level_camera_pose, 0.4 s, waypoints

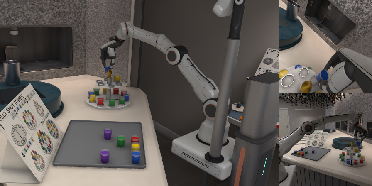R -184 484 1918, 0 100 -1, -75 1 66, 20, tips 21 37 176, 21 93 178, 10 64 89, -15 61 80, -31 59 72. Camera 719, 2 33 94, 100 -6 0
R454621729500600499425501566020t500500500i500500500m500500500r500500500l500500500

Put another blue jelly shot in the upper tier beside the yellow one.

R454626729500600500425500566005t502512498i502488497l501500501
